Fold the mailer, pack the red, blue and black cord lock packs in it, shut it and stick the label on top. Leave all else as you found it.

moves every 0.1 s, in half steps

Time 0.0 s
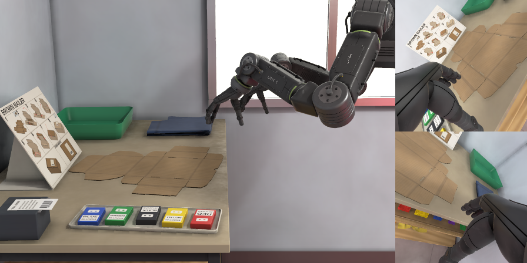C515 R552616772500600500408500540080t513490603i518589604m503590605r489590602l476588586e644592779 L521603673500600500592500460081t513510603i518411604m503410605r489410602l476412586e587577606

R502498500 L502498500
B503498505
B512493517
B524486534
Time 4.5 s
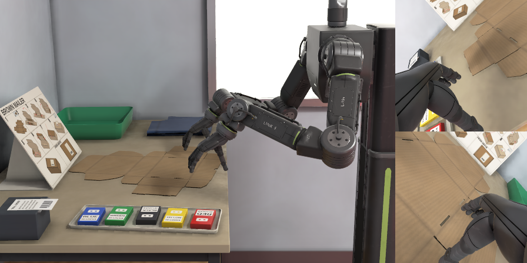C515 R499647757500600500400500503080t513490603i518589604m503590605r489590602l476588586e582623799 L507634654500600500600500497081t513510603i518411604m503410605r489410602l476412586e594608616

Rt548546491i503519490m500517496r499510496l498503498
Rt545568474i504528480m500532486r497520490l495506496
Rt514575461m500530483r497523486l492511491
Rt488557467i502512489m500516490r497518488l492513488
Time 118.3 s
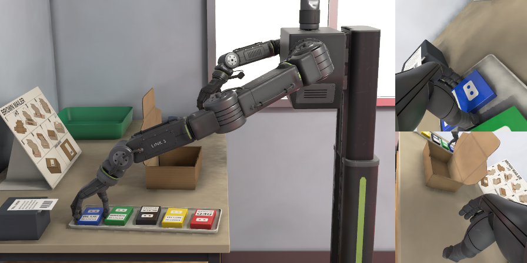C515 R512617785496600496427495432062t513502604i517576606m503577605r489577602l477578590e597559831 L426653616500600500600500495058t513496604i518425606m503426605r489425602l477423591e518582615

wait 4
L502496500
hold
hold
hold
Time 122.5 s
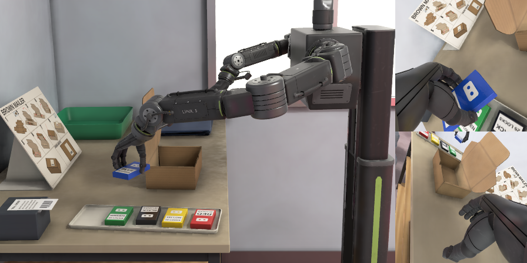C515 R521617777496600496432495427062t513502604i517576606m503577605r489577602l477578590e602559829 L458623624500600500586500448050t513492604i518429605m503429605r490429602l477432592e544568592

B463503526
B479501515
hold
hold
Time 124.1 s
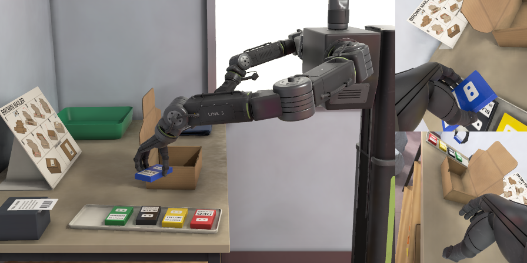C515 R525617773497600496434495425062t513502604i517576606m503577605r489577602l477578590e605559828 L470624623500600500582500443050t512492605i518429605m503429605r490429602l477432592e559569589

L539510575500544500500
L539510575500546500500
L541510577500546500500
L541512577502546500500
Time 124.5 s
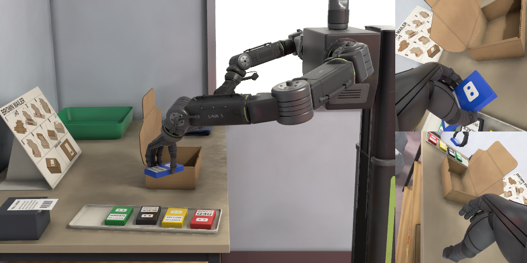C515 R525617773497600496434495425062t513502604i517576606m503577605r489577602l477578590e605559828 L477626636500600500564500423050t512492605i518429605m503429605r490429602l477432592e559571590

L541510575502544500500
L539512575500544500500e484510520
L539510577500544500500e478508524
L531506588500540500500e470506534
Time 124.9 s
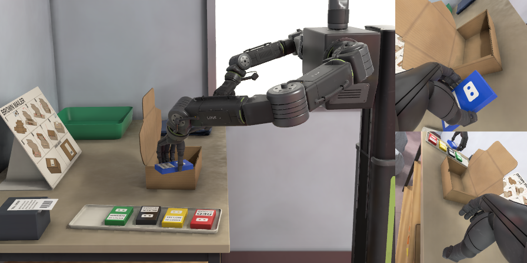C515 R525617773497600496434495425062t513502604i517576606m503577605r489577602l477578590e605559828 L483629649500600500541500409050t512492605i518429605m503429605r490429602l477432592e556573593

L521502602502534500500e461510546
L513500614500530500500e451508559
L508500620500528500500e451510567
L506498622500526500500e449508575
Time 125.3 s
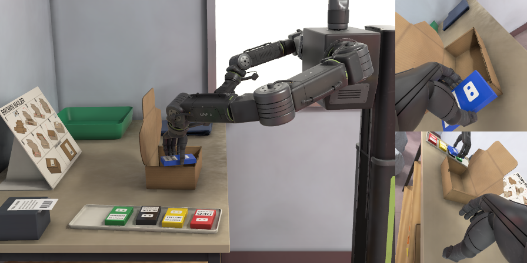C515 R525617773497600496434495425062t513502604i517576606m503577605r489577602l477578590e605559828 L485629669500600500524500403050t512492605i518429605m503429605r490429602l477432592e549575601

L506496622502524500500e451508581
L506496622502524500500e453506587
L506496622500524500500
L506496622500526500500t502484498i499507500r500503500
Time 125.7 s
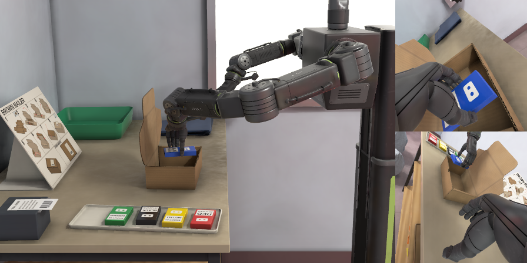C515 R525617773497600496434495425062t513502604i517576606m503577605r489577602l477578590e605559828 L486629690501600500509500400050t512492605i518429605m503429605r490429602l477432592e541576616

L504500622500524502500
L497514616502522502500
L491528604502518502500
L493526570500512500500t499485498i500508500
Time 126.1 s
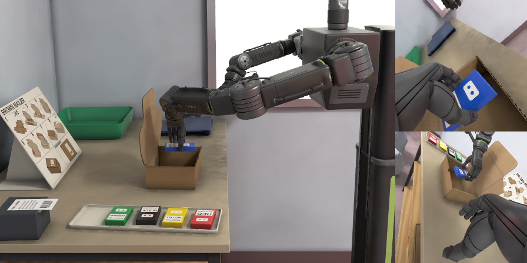C515 R525617774497600496434495425062t513502604i517576606m503577605r489577602l477578590e605559828 L485632710501600500496500400050t514491605i517429605m503429605r490430602l477432592e536578635

L498516536500506502500
L502504508500502502500
hold
L502498496
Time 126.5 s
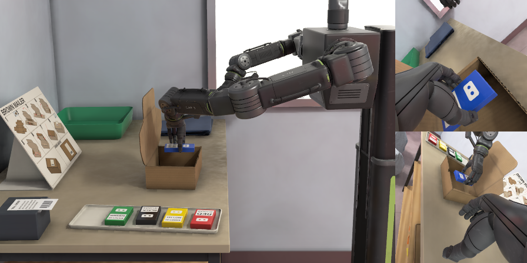C515 R525617773497600496434495425062t513502604i517576606m503577605r489577602l477578590e605559828 L484633712500600500495500400050t514492604i517429605m503429605r490430602l477432592e536579641

Lt498485498m501505499
hold
L502516498
L502546496
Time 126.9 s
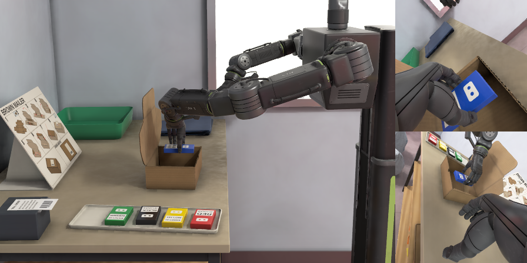C515 R525617774497600496434495425062t513502604i517576606m503577605r489577602l477578590e605559828 L484635712500600500495500400050t512492604i517429605m503429605r490429602l477432592e536579641

L502576496e508532532
L502592498e513538542
L502584498e511534544
L502566498
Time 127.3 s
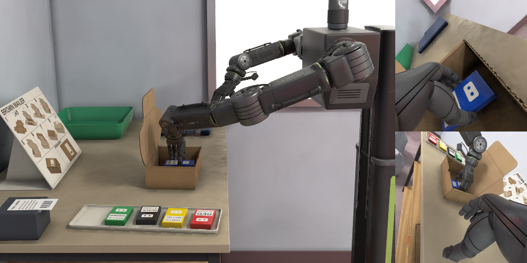C515 R525617774497600496434495425062t513502604i517576606m503577605r489577602l477578590e605559828 L484649712501600500495500400050t512492604i517429605m503429605r490429602l477432592e538585647

L502540498t500492500i500504500m500503500r500501500
L502518498t499500500i500500501m500501500r500501500
Lt500501500i500499500m500499500r500499500l500499500
Lt500501500i500498500m500498500r500498500l500498500
